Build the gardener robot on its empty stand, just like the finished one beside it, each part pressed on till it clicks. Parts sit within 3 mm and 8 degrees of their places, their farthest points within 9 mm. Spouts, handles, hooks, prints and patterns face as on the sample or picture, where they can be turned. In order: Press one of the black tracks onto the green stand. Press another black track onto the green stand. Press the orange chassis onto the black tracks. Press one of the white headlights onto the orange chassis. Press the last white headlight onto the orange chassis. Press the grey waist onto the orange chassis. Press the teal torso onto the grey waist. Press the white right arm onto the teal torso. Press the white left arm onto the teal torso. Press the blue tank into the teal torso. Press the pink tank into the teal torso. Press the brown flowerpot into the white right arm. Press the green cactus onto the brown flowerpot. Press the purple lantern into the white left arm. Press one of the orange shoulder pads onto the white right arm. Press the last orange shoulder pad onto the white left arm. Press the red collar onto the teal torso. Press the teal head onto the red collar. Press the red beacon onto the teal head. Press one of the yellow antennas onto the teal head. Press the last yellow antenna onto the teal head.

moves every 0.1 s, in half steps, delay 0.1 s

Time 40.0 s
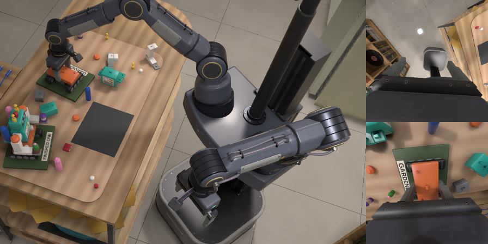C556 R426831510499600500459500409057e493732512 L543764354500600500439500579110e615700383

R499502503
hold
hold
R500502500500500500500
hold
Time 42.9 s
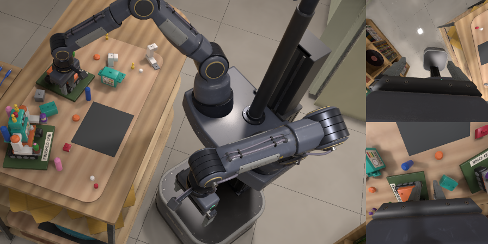C556 R437822480500600500451500413031e500720499 L543764354500600500439500579110e615700383

R545504393498510501500
R543506393498510501500
R543506393500510500500e505500437
R544508395500510500500e504504434
R543510393500510500500
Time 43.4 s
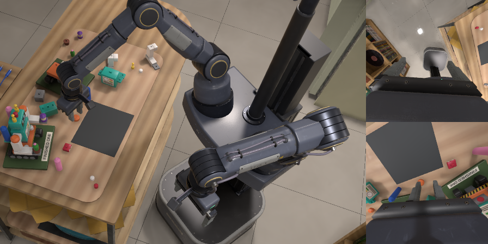C556 R447823455500600500444500417031e502719488 L543764354500600500439500579110e615700383

R544514391500510500500
R543516393500510500500
R544518395498510501500
R542520398498510501500
R541524400498510501500
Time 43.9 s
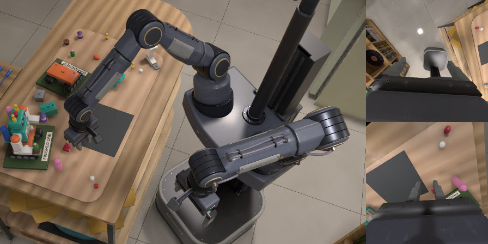C556 R458827428500600501436500423031e503722472 L543764354500600500439500579110e616700383

R533528415500510500500
R530530431500510500500
R519530456498508501500
R511526475498506501500
R506516492
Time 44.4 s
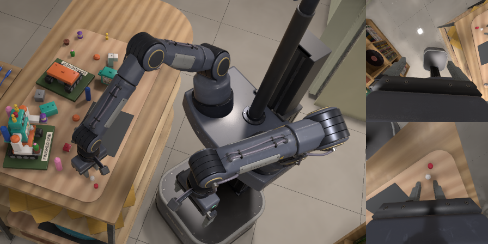C556 R466835407500600500430500428031e505730457 L543764354500600500439500579110e616700383

R501504497
hold
hold
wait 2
R499500504
hold
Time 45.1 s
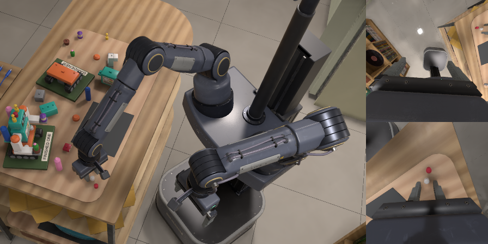C556 R466837406500600500429500429031e505731456 L543764354500600500439500579110e616700383

hold
R501498502
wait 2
R503506501
R504514499
R504522501
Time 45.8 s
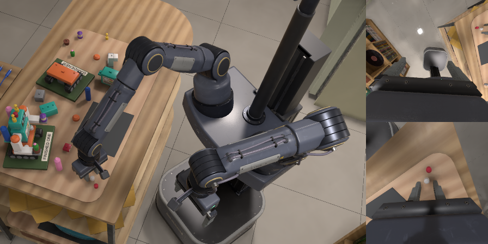C556 R466838406500600500429500429031e505731456 L543764354500600500439500579110e616700383

R503520501
R503518501
R503514501
hold
R501500502
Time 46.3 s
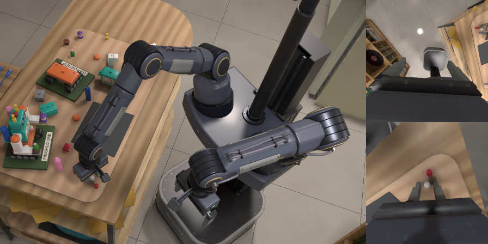C556 R466843406500600500429500429031e504734454 L543764354500600500439500579110e616700383

hold
R501498502500500500468
hold
hold
hold
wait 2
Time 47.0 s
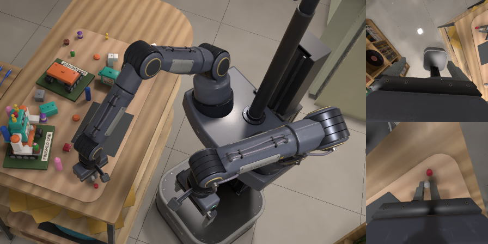C556 R466843406500600500429500429014e503734454 L543764354500600500439500579110e616700383

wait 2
R499480509
R495464523
R486456553498502501500
R480462582500504500500e500460552
R472464602500504500500e498460564
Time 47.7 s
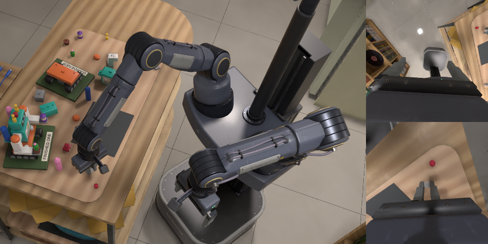C556 R464836416499600500428499430014e504727462 L543764354500600500439500579110e616700383

R470466609499504498500e496464566
R469470613499506498500e496468571
R469472613502506499500
R469476613502504499500
R469476611500504500500
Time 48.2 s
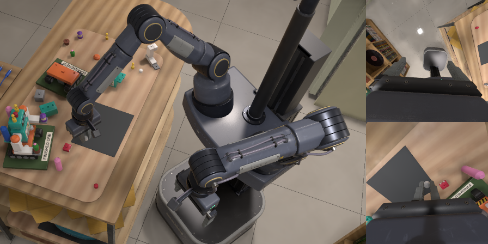C556 R456829441500600500425500433014e504720476 L543764354500600500439500579110e616700383

R468478616500506500500
R470478615
R471482612502504499500
R469482613502506499500
R469484611501506502500
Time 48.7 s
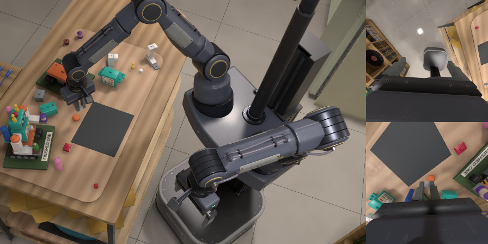C556 R448824470500600500423500436014e504716493 L543764354500600500439500579110e615700383

R469486613501504502500
R469488613500504500500
R470490609500506500500
R474496595
R479500583501504502500
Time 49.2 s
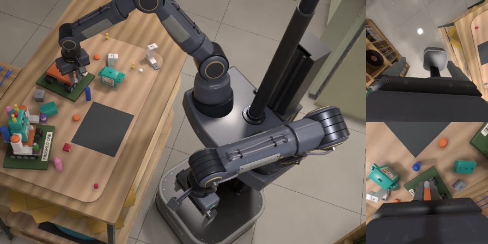C556 R439821501500600500420500440014e503718508 L543764354500600500439500579110e615700383

R486508559500504500500
R492512539
R497510518
hold
hold
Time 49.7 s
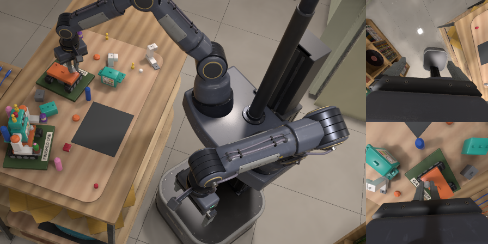C556 R436823510500600499419500442014e501721511 L543764354500600500439500579110e615700383

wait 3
R503496497
hold
R504498499
hold
hold
R503502501
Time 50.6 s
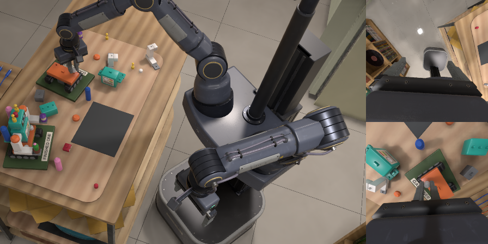C556 R437823510500600500419500442014e502720511 L543764354500600500439500579110e615700383

R503508501
R502512499
R504512499
R504510499
R503508501
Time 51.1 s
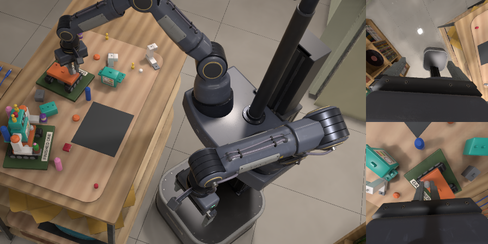C556 R437826510500600500419500442014e501721511 L543764354500600500439500579110e615700383

hold
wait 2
R502508499
R502516499
R502522499
R502528499
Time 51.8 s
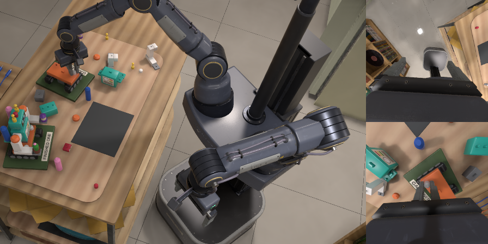C556 R437827510500600500419500442014e500722511 L543764354500600500439500579110e615700383

hold
hold
hold
R503514501
R503502501500500500512
R503498501
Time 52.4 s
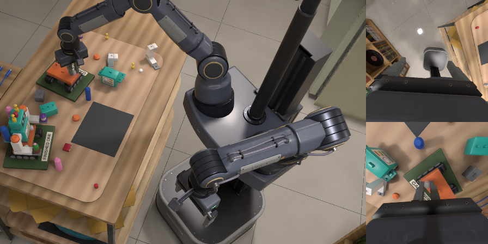C556 R437827510500600500419500442014e500722511 L543764354500600500439500579110e615700383

R502498499500500500500
hold
R504494501500500500506
R504478501
R509460503
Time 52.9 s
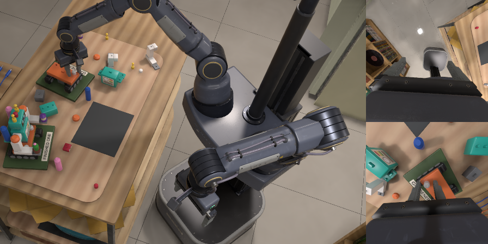C556 R437827510500600500419500442032e500722511 L543764354500600500439500579110e615700383

R533454510500502500500e534464500
R563460519
R588474530500504500500
R598488535
R605502537500504500500
